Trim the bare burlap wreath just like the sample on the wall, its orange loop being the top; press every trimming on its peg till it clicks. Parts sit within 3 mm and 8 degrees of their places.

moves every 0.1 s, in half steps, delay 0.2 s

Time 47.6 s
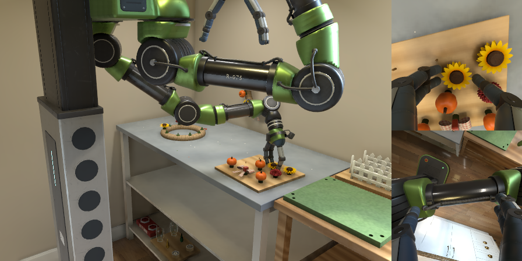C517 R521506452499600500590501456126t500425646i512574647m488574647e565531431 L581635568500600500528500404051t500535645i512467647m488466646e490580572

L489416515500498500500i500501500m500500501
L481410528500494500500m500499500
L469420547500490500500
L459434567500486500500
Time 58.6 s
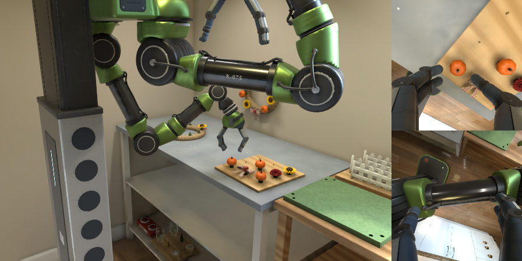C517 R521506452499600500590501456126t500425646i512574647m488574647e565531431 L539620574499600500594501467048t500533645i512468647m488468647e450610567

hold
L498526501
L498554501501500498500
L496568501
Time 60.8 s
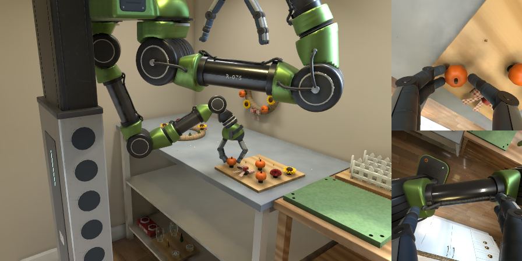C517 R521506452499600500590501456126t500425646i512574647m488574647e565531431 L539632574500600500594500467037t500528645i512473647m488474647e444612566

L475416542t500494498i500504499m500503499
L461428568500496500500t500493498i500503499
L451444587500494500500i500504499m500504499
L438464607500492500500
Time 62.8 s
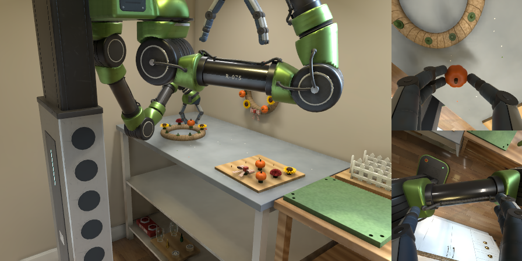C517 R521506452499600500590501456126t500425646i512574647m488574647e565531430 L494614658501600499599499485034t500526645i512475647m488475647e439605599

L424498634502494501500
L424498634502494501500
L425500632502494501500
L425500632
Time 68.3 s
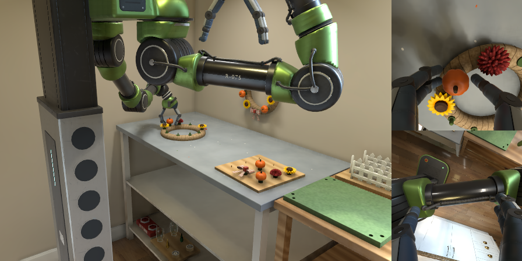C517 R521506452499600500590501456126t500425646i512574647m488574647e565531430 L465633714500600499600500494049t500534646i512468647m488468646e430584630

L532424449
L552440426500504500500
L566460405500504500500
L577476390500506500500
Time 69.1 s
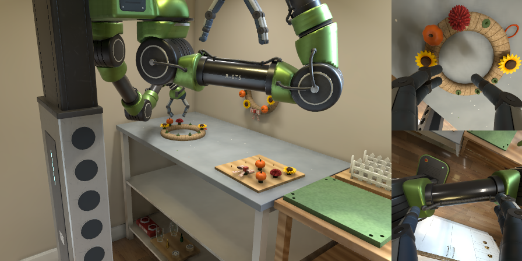C517 R521506452499600500590501456126t500425646i512574647m488574647e565531430 L478616694500600501600500491049t500534646i512467647m488467646e436593620

L585500377498506499500
L586500375498508499500
L585500377498508499500
L585500377498508499500
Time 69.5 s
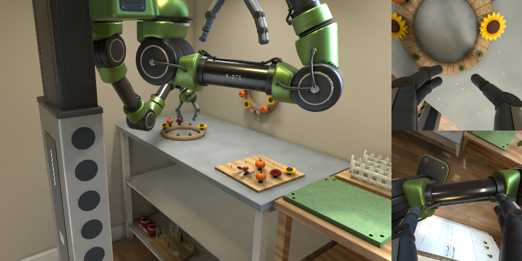C517 R521506452499600500590501456126t500425646i512574647m488574647e565531431 L492616674500600500599500488049t500534646i512467647m488467646e440600608

L585500377500506500500
L585500377500508500500
L585498377501508498500
L585498377499508498500
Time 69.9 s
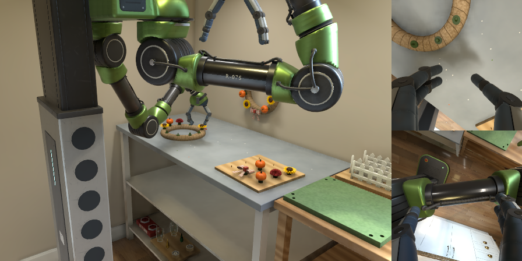C517 R521506452499600500590501456126t500425646i512574647m488574647e565531431 L506616654500600500599500484049t500534646i512467647m488467646e445604598

L585500377499508498500
L585500377498508499500
L585500377498508499500
L585498377498508499500
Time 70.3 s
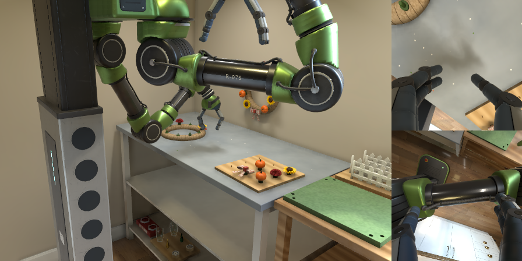C517 R521506452499600500590501456126t500425646i512574647m488574647e565531431 L520616634500600500598500479049t500534646i512467647m488467646e449606589

L585498379
L585498379501508498500
L585498379501508498500
L585500377501508498500
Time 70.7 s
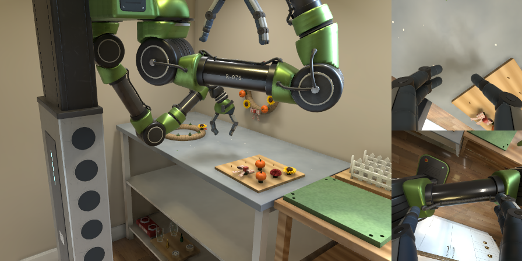C517 R521506452499600500590501456126t500425646i512574647m488574647e565531431 L535616614500600500597500475049t500534646i512467647m488467646e454606582

L585500377498506499500
L585500377498506499500
L583504379498506499500
L582508381501506498500
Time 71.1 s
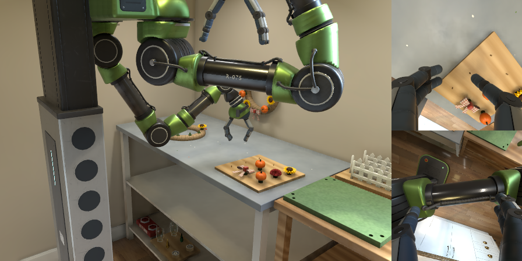C517 R521506452499600500590501456126t500425646i512574647m488574647e565531431 L547616597500600500596500472049t500534646i512467647m488467646e461604576

L572516392501506498500
L558524413
L538526443
L517518470499502498500
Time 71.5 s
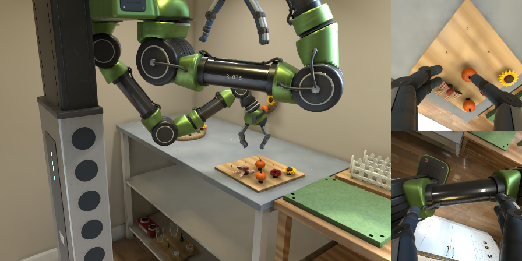C517 R521506452499600500590501456126t500425646i512574647m488574647e565531431 L561617577499600500595501468049t500534646i512467647m488467646e469600569

L505508489
hold
hold
hold
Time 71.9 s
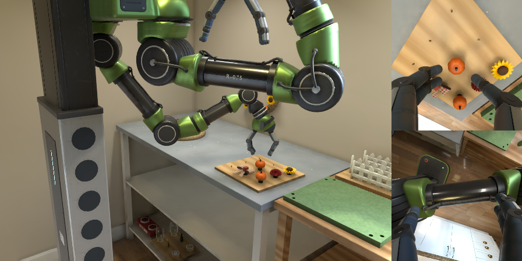C517 R521506452499600500590501456126t500425646i512574647m488574647e565531431 L567621567500600500594500467049t500534646i512467647m488467646e471599566

hold
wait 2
L497498503
hold
hold
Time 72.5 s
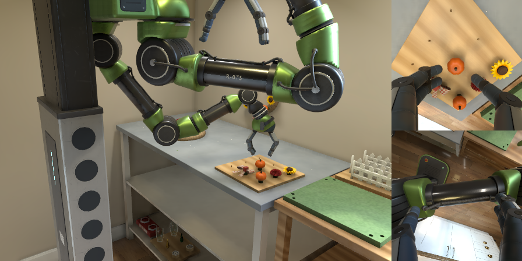C517 R521506452499600500590501456126t500425646i512574647m488574647e565531431 L567621567500600500594500467049t500534646i512467647m488467646e471599566

hold
L496526501
L496554501
L496568501
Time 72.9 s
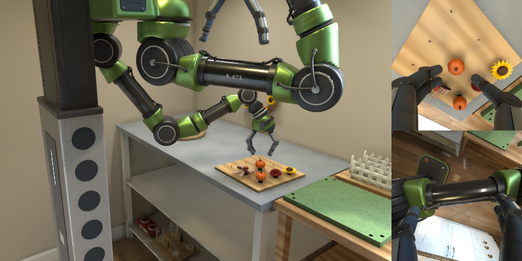C517 R521506452499600500590501456126t500425646i512574647m488574647e565531431 L567621568500600500594500467049t500534646i512467647m488467646e471599566

L498558501
L498534501
hold
hold
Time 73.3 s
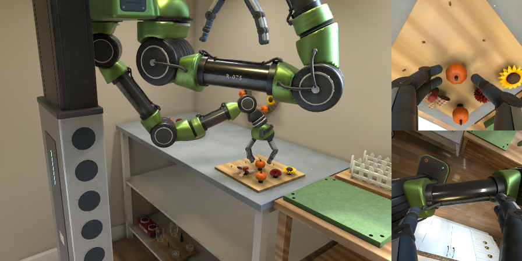C517 R521506452499600500590501456126t500425646i512574647m488574647e565531431 L567630568500600500594500467049t500534646i512467647m488467646e469601566

hold
L498500499
hold
Lt500495500i500505500m500505500
L498500499
L499500498t500495500i500505500
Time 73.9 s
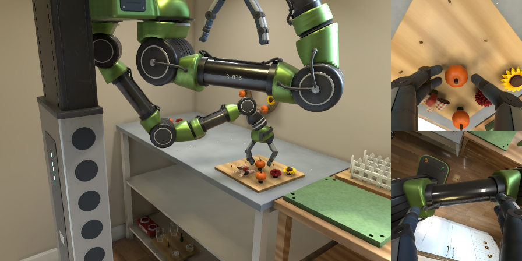C517 R521506452499600500590501456126t500425646i512574647m488574647e565531431 L567632568500600500594500467049t500534646i512467647m488467646e468601566

Lt500495500i500505500m500505500
L496482501t500494500i500505500m500505500
L494450505500498500500t500494500i500505500m500505500
L488424517500496500500t500500499i500500499m500501500
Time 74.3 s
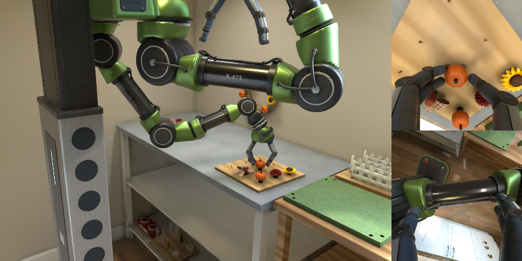C517 R521506452499600500590501456126t500425646i512574647m488574647e565531431 L567632567500600500594500467037t500528646i512473647m488473646e468601566

L481412534500492500500t500496499i500503499m500502500
L470420558500488500500t500493498i500505499m500504499
L459434580500484500500i500505499
L448454601500480500500i500506499
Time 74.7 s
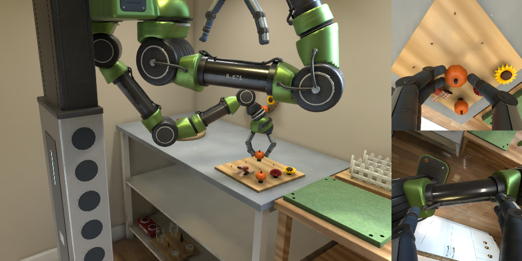C517 R521507452499600500590501456126t500425646i512574647m488574647e565531431 L566621570500600500595500469036t500527646i512473647m488474647e469600566

L439474618500476500500m500505499
L434486628499472502500
L432494634499470502500
L430498635501468502500
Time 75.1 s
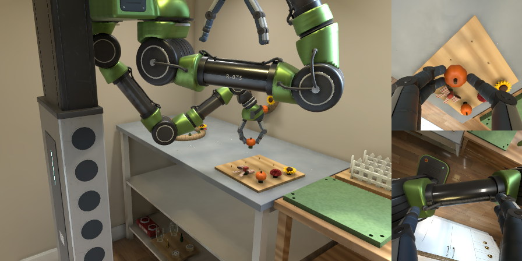C517 R521506452499600500590501456126t500425646i512574647m488574647e565531431 L558614587501600500598499480034t500526646i512474647m488475647e468600572

L430500635502468501500
L430498635502468501500
L431498638500468500500
L431498638500466500500
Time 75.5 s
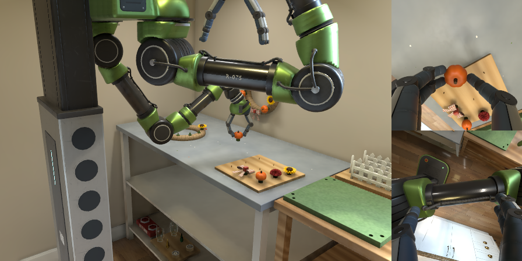C517 R521506452499600500590501456126t500425646i512574647m488574647e565531431 L548614609500600500600500498034t500526646i512474647m488475647e462602579

L431498638502466501500
L429500637502466501500
L430500635502468501500
L430500635500468500500
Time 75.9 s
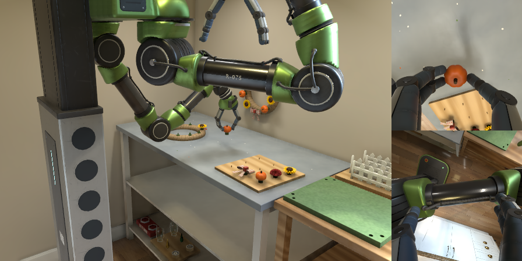C517 R521506452499600500590501456126t500425646i512574647m488574647e565531430 L537614631500600499599500516034t500526646i512474647m488475647e458603587

L429498637502470501500
L429498637502470501500
L429498637502470501500
L432498636500470500500
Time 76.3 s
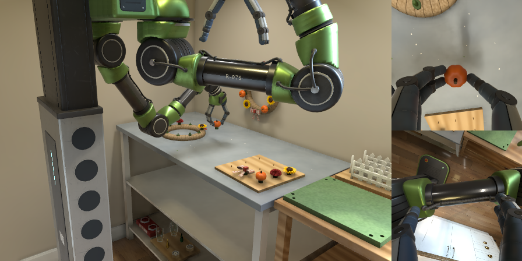C517 R521506452499600500590501456126t500425646i512574647m488574647e565531430 L526614653500600500594500534034t500526646i512474647m488475647e455601595

L430498635500472500500
L430498635502472501500
L429498637502474499500
L429498637502474499500
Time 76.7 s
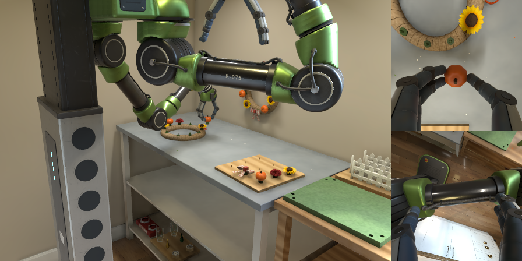C517 R521506452499600500590501456126t500425646i512574647m488574647e565531430 L516614676500600499587501549034t500526646i512474647m488475647e453597605

L429498637502476499500
L432498636502476501500
L432500634502478501500
L438500621502480501500
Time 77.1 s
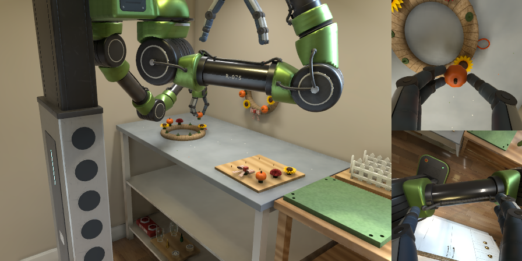C517 R521506452499600500590501456126t500425646i512574647m488574647e565531430 L506614695500600500581500559034t500526646i512474647m488475647e450590617

L446502603502484501500
L462502572
L478502539502494499500
hold
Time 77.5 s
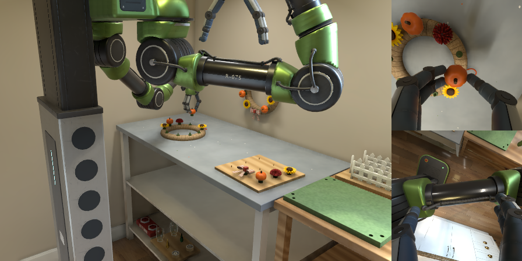C517 R521506452499600500590501456126t500425646i512574647m488574647e565531430 L496614718500600499573501569034t500526646i512474647m488475647e448580628

hold
L498498499
hold
L498502499
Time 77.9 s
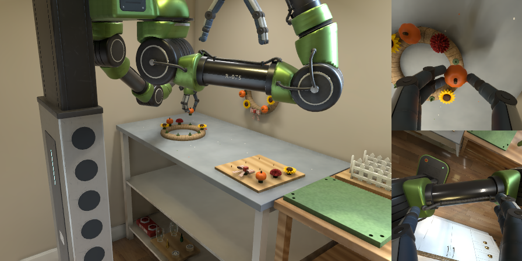C517 R521506452499600500590501456126t500425646i512574647m488574647e565531430 L494615721500600500571500570034t500526646i512474647m488475647e447577631

L498528499
L499554498
L499566498
L499558498
L498540499500500500500
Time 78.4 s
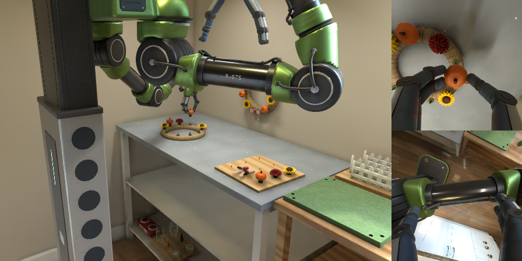C517 R521506452499600500590501456126t500425646i512574647m488574647e565531430 L494618721500600500571500570034t500526646i512474647m488475647e447577631

L498526499
L498514499
L498506499
hold
